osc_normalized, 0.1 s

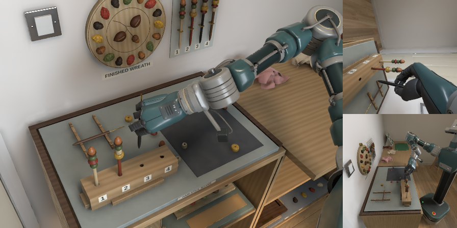R 551 -59 215, 69 -16 -70, 31 94 9, 3, tips 15 37 124, 24 56 126, 7 54 125, -10 42 57, -22 41 51. Base. Camera 224 427 785, 33 -66 -67, -87 -49 5

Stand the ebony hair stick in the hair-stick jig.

[-0.007, 0.003, -0.088, -0.025, -0.011, 0.027, 1.00, 0.000, 0.000, 0.000, 0.000, 0.000, 0.000, 0.000, 0.000, 0.000, 0.000, 0.000, 0.000, 0.000, 0.000, 0.000, 0.000, 0.000, 0.000]
